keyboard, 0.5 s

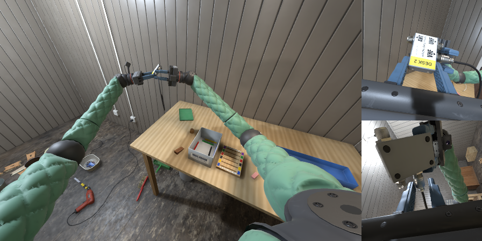R -142 240 768, -98 -15 -14, -15 99 -3, 27. L -174 256 821, 98 -16 14, 14 -1 -99, 50. Camera 685, 0 60 80, 100 0 0

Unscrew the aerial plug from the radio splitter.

R> a1 r3 s1 i3 l21 x27 L> a5 r11 s2 k3 j21 x10
